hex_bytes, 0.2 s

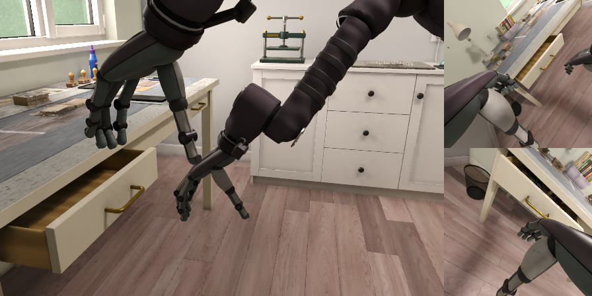R -17 397 717, 13 99 -3, -96 13 23, 114, tips 15 -24 137, 21 109 141, 4 110 141, -13 110 136, -28 111 118. L -89 156 463, 0 100 0, 83 0 -56, 114, tips 15 24 137, 21 -109 141, 4 -109 141, -13 -110 136, -28 -111 118. Camera 423, 0 33 95, 100 0 0

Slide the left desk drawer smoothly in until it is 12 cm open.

done
